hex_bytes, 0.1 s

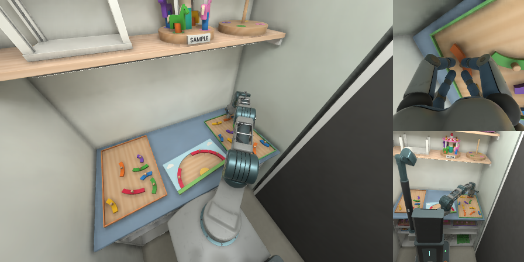R 291 728 876, -3 92 38, -66 27 -70, 25, tips 0 -22 158, 22 0 157, 0 22 157, -21 0 158. Base. Camera 784, 0 73 69, 100 0 0

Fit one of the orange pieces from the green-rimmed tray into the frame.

80E80A846800800800D8A800800800800800800800800800800800800800800800
